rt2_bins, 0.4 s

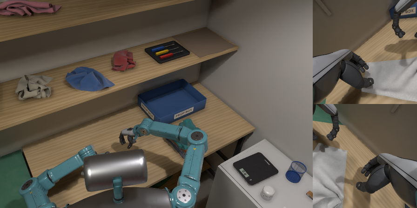R 591 -83 107, -6 15 -99, 81 59 3, 29, tips 15 25 124, 21 69 125, 4 69 125. L 515 91 109, 7 -15 -99, -97 -23 -4, 29, tips 16 -24 124, 21 -69 125, 4 -69 125. Base. Camera -462 19 1311, 74 -19 -65, -21 -98 4

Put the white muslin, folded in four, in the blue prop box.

0 130 149 124 134 130 174 178 128 128 128 128 128 128 128 128 128 113 112 123 123 124 174 177 128 128 128 128 128 128 128 128 128 128 128 128
